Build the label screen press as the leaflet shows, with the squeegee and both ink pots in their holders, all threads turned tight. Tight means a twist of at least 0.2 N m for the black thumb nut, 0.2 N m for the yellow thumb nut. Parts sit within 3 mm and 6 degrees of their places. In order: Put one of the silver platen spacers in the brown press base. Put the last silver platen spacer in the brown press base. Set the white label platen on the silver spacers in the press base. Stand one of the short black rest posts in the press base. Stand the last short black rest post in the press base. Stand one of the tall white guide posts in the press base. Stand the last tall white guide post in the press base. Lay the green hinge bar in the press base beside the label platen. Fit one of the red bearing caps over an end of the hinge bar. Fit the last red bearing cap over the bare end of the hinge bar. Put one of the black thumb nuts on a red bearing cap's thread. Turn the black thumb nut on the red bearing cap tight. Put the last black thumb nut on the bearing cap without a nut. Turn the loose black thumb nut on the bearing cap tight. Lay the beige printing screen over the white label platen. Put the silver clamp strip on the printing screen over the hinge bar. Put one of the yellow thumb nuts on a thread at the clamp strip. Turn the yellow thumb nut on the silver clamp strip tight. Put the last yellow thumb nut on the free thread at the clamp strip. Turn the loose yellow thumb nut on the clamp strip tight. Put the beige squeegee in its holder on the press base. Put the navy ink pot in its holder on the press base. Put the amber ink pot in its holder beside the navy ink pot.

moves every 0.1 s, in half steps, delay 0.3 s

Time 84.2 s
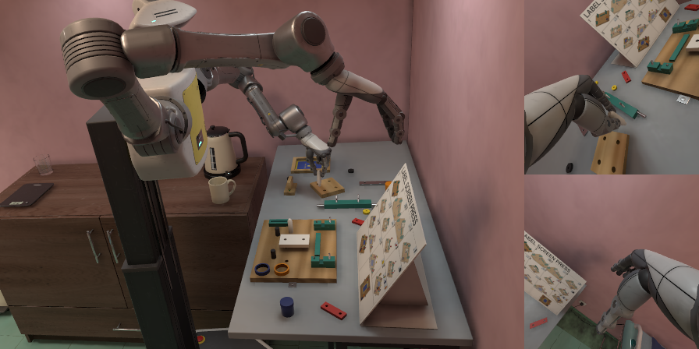C527 R536593457500600500600500496104t509490633i525612635m507613635r489613631e426537429 L529700627500600501422500563002t516463634i517436635m507452568r489454560e462619710

L454502388499546502500t501487496e578522447
L452502390499546502500t501487496
L454500388499546502500t501487496
L452500387499546502500t501487496
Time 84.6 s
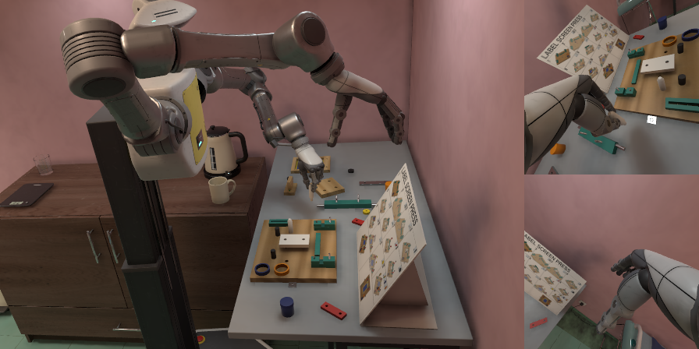C527 R536593456500600500600500496104t509490633i525612635m507613635r489613631e426537429 L519701602501600501450499586002t516463634i517436635m507451568r489454560e475626702

L452500390499546502500t501487496
L452500390499546502500t501487496
L452500390499546502500t501487496
L454502391500546500500t501487496
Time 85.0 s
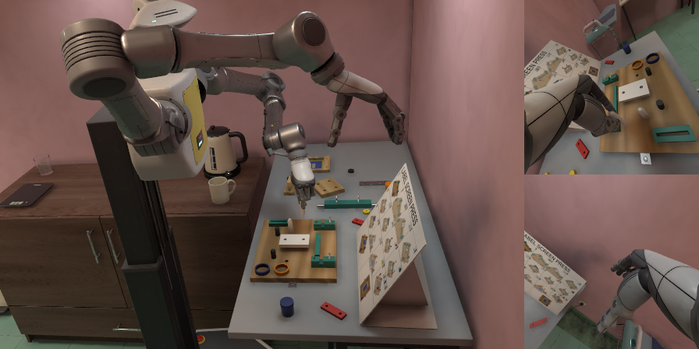C527 R536593456500600500600500496104t509490633i525612635m507613635r489613631e426537429 L509702577500600501483499598002t516463634i517436635m507451568r489454560e493631686

L456502392498546499500t501487496e574480370
L461510407497540500500t501487496e557480381
L470526435499528502500t501487496
L482532465499516502500t501487496
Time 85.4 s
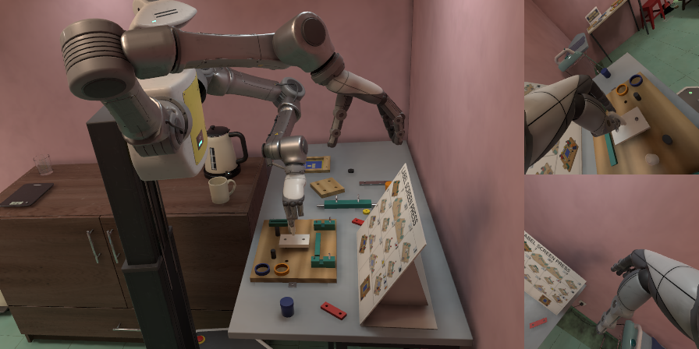C527 R536593456500600500600500496104t509490633i525612635m507613635r489613631e426537429 L499703553500600501518499598002t516463634i517436635m507451568r489454560e510633662

L492524488t501487496
L497512500t501487496
L499504504t501487496
Lt501487496
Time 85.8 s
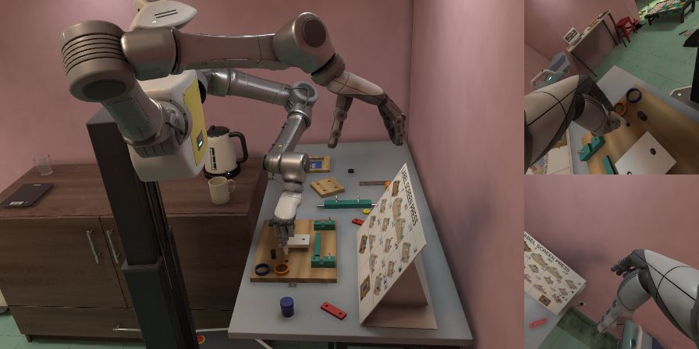C527 R537593456500600500600500496104t509490633i525612635m507613635r489613631e426537429 L492708537500600501540499592002t516463634i517436635m507451568r489454560e518631642

Lt501487496
Lt501487496
L497500503t501487496
L497504503497500500500t501487496
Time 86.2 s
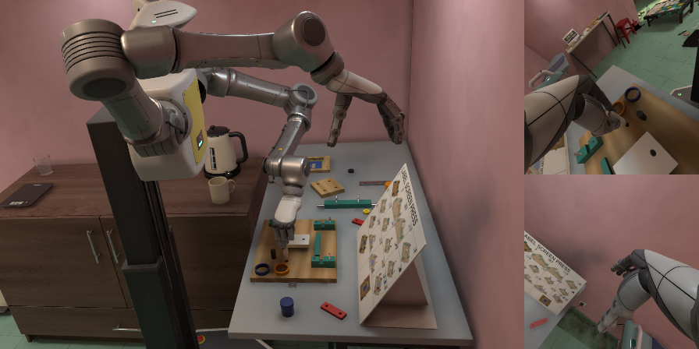C527 R536593456500600500600500496104t509490633i525612635m507613635r489613631e426537429 L492709537500600500540500592002t516463634i517436635m507451568r489454560e517633641

L499506504t501487496
L500508503497500500500t501487496
L499510502497500500500t501487496
L499510502497500500500t501487496
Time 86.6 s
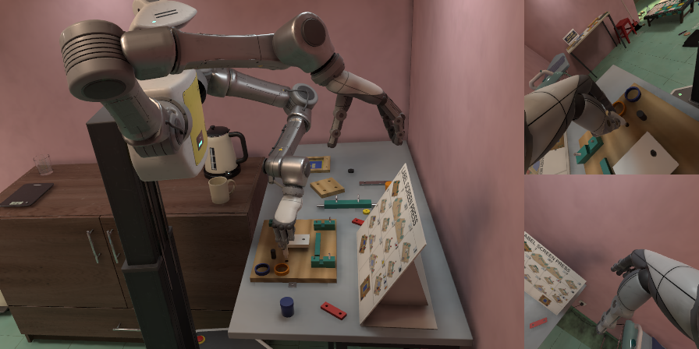C527 R536593456500600500600500496104t509490633i525612635m507613635r489613631e426537429 L492710537500600500540501592002t516463634i517436635m507451568r489454560e517633642

L499508502499500502500t501487496
L497508503499500502500t501487496
L497508503t501487496
L499508504t501487496
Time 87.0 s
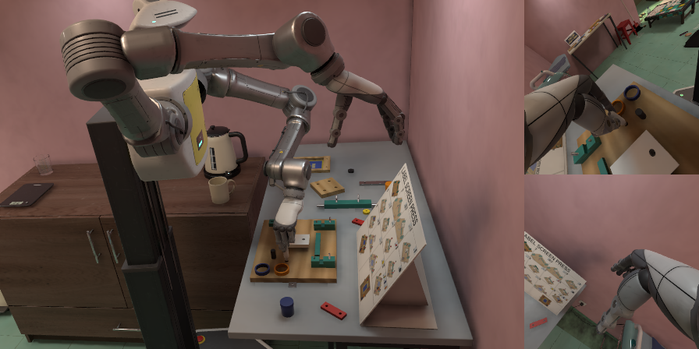C527 R536593456500600500600500496104t509490633i525612635m507613635r489613631e426537429 L493712537499600498540502592002t516463634i517436635m507451568r489454560e516635643

L499508502t501487496
L497510500t501487496
L496510502t501487496
L497508503t501487496i502513496
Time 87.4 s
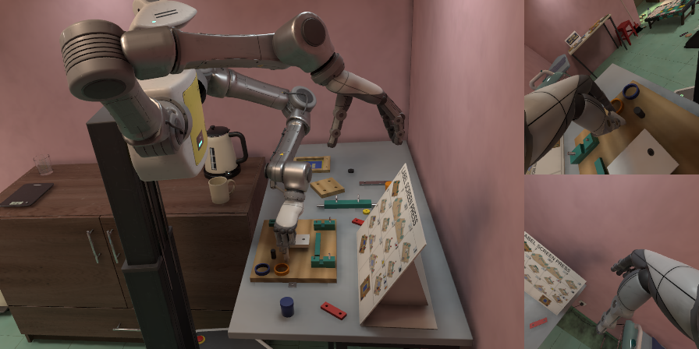C527 R536593456500600500600500496104t509490633i525612635m507613635r489613631e426537429 L493714537498600497540503592002t516463634i517436635m507451568r489454560e516636643

L499504502t501487496
L499502502t501487496
Lt501487496
Lt501487496
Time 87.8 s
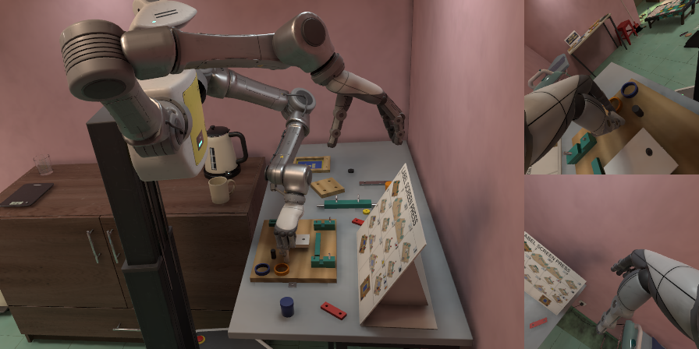C527 R536593456500600500600500496104t509490633i525612635m507613635r489613631e426537429 L493717537498600497540503592002t516463634i517436635m507451568r489454560e515637642

Lt501487496
Lt500493498i501507498
L497500503t500501500i500501500
L497498503i500499500
hold
L499498502t500501500i500499500
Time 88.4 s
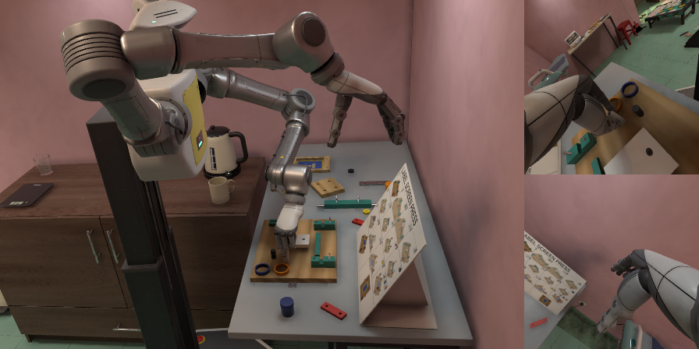C527 R536593456500600500600500496104t509490633i525612635m507613635r489613631e426537429 L493717537498600497540503592003t516463634i517436635m507451567r489454560e515637642

L499496502i500499500
L497492503t499505500i499495500m500500501r500500501
L497486503t499508500i500492500m500500502r500502505
L499470502t498511500i499489500m499501508r500503507
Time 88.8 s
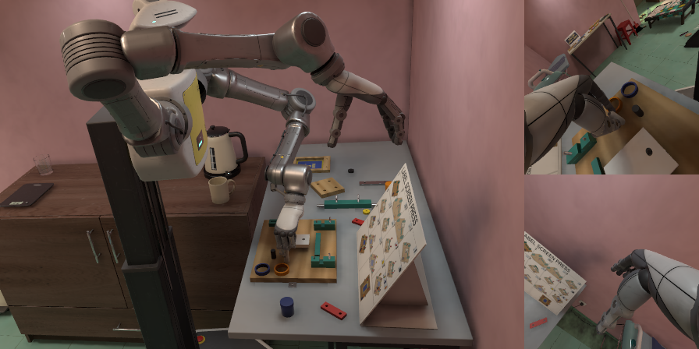C527 R536593456500600500600500496104t509490633i525612635m507613635r489613631e426537429 L493717537498600497540503592005t516464634i517434635m507451567r489454560e515637642

L499448502500498500500t498511500i500489500m499501505r500503507
L506434512500486500500i500493500m499500507r500501506
L517432529500466500500m500500502r500500504
L529452547500448500500m500501505
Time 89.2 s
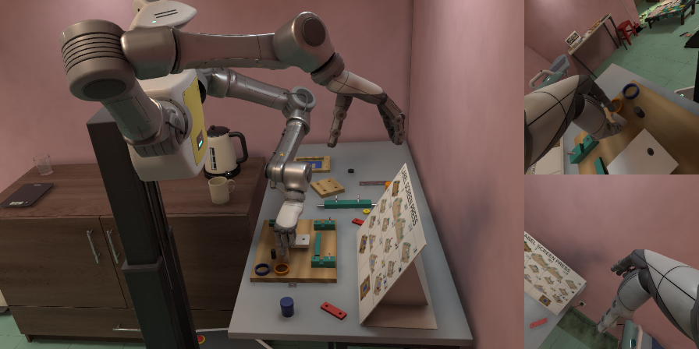C527 R536593456500600500600500496104t509490633i525612635m507613635r489613631e426537429 L493713537499600497540503592017t515472634i516426636m507452571r489456564e516635643

L538480558500434500500
L542502562501426498500m500500503r500500501
L544512561501424498500
L542518559501424498500
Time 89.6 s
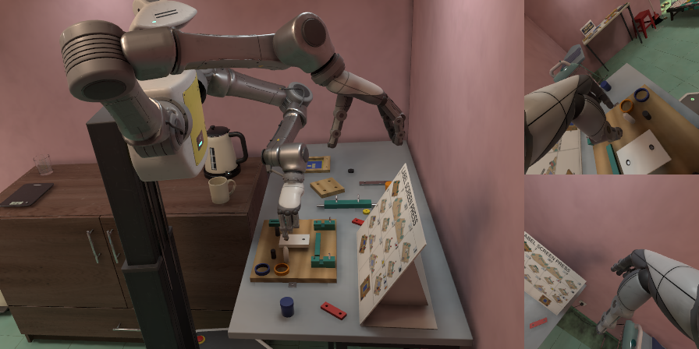C527 R536593456500600500600500496104t509490633i525612635m507613635r489613631e426537429 L497700542499600497518503598028t514480634i516419636m507453577r489457571e512636654

L544518561501424498500
L544518561501424498500
L544518561501424498500
L542518562501424498500e441550496
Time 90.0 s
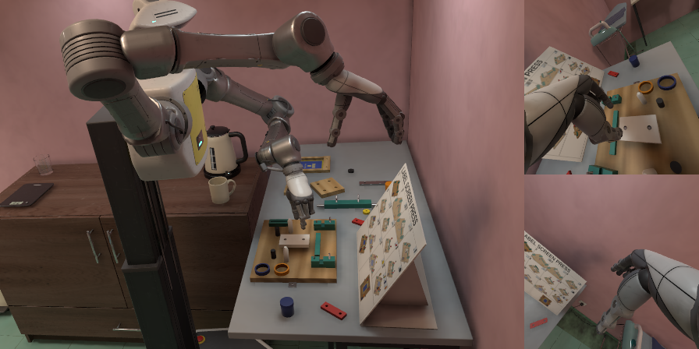C527 R536593456500600500600500496104t509490633i525612635m507613635r489613631e426537429 L507702556500600498463502593028t514480634i516419636m507453580r489457571e494652668

L542518562501424498500e450544488
L544518561503424497500e456542478
L544516561503424497500e464542468
L544516561503424500500e470540463
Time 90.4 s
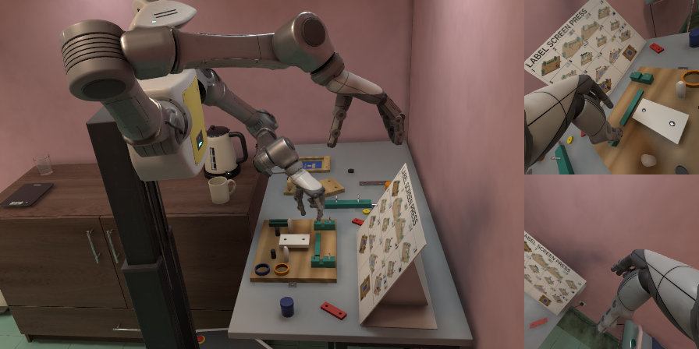C527 R536593456500600500600500496104t509490633i525612635m507613635r489613631e426537429 L517706568500600498419501558028t514480634i516419636m507453580r489457571e479664671

L544518561503424500500e478536457
L544518561503424500500e486532453
L542518562501424498500e492528450
L542516562501424498500e497526446
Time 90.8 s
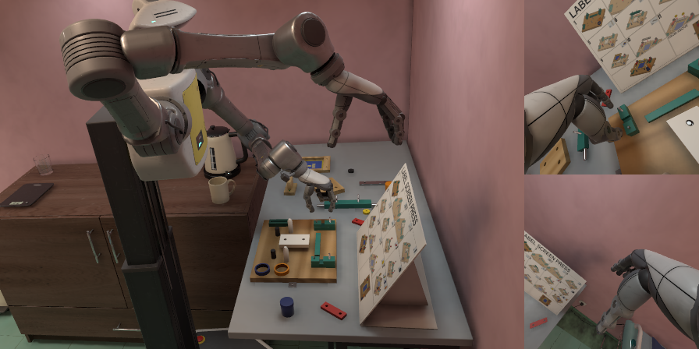C527 R536593456500600500600500496104t509490633i525612635m507613635r489613631e426537429 L527709581501600499400501505028t514480634i516419636m507453580r489457571e471672666

L544516561502424501500e505520443
L544516561502424501500e513516439
L544516561503424500500e518510440
L543516558503426500500e520508434
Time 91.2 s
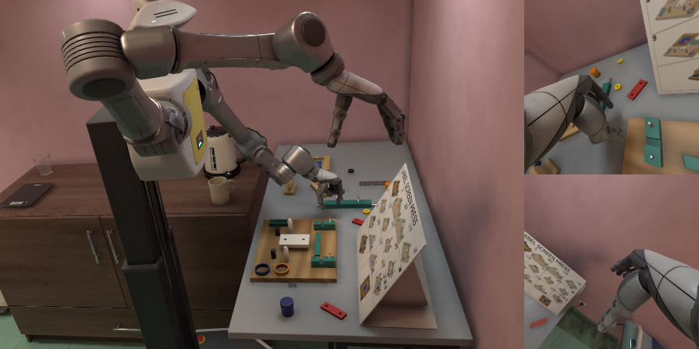C527 R536593456500600500600500496104t509490633i525612635m507613635r489613631e426537429 L537713595501600499413500450028t514480634i516419636m507453580r489457571e468678656

L543512555501430498500e505518404
L531512548501442498500e499518396
L516512534502460501500e500508423
L508508519503478500500e507500457
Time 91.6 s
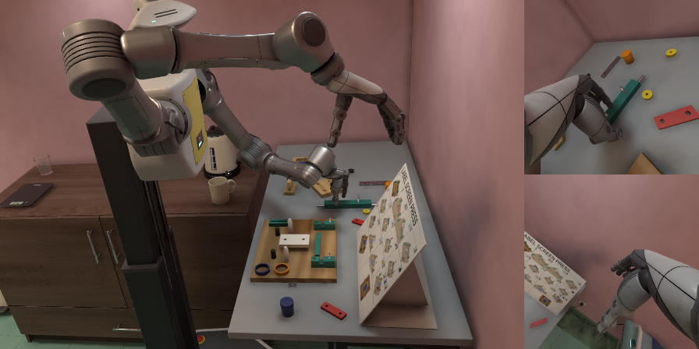C527 R536593456500600500600500496104t509490633i525612635m507613635r489613631e426537429 L547716607500600500453500412028t514480634i516419636m507453580r489457571e471681643

L501504508501490498500
hold
hold
hold
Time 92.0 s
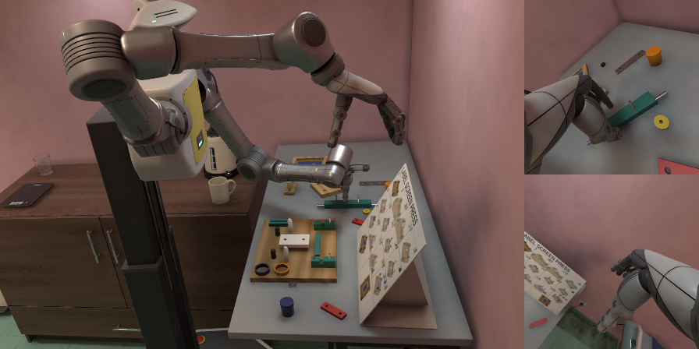C527 R536593456500600500600500496104t509490633i525612635m507613635r489613631e426537429 L553718615500600500484500401028t514480634i516419636m507453580r489457571e471683627

hold
L503506503t501498500i500502500
L507516508t500497500i500503500
L508526509t500492499i500508499m500500499r500500498
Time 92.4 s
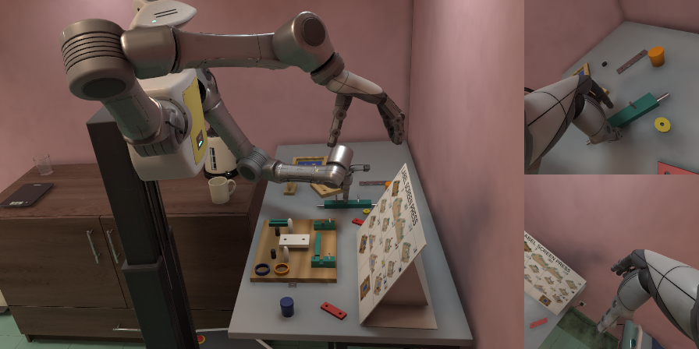C527 R536593456500600500600500496104t509490633i525612635m507613635r489613631e426537429 L553719615500600500485500401028t514480634i516419636m507453580r489457571e470683627

L505532509t500499500i500501500m500500501r500499500
L503526505m500500501r500500501
L499518502i500498500r500500501
Lt500501500
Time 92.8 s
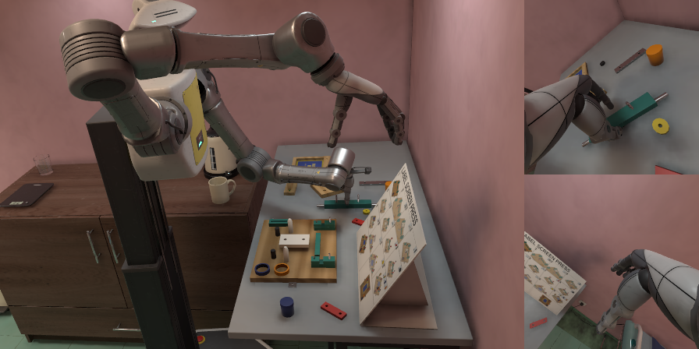C527 R536593456500600500600500496104t509490633i525612635m507613635r489613631e426537429 L554722616500600500485500401023t514477634i517422635m507453580r489457571e471683627

hold
hold
L499500504
Lt500498500
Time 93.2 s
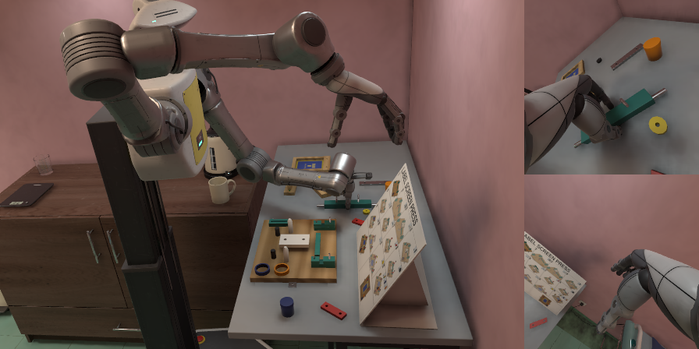C527 R536593456500600500600500496104t509490633i525612635m507613635r489613631e426537429 L555727616500600500485500401024t514477634i517422635m507453580r489457572e470683626

Lt501495500i500504500
hold
Lt501496500
Lt500496500i499504500
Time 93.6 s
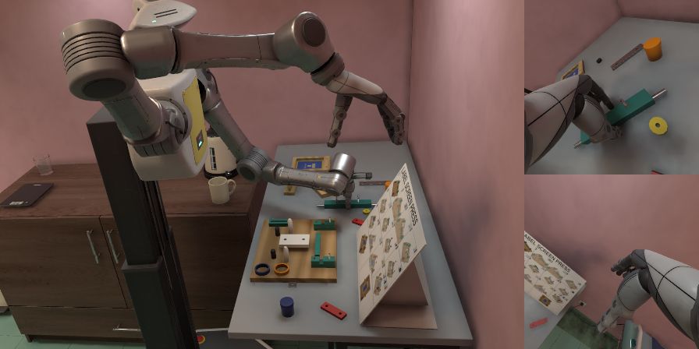C527 R536593456500600500600500496104t509490633i525612635m507613635r489613631e426537429 L555727617500600500485500401023t514477634i517422635m507453580r489457572e470683627

hold
Lt500501500i500504500
Lt500499500i500501500
Lt501489497i502510497m500500498r500500498
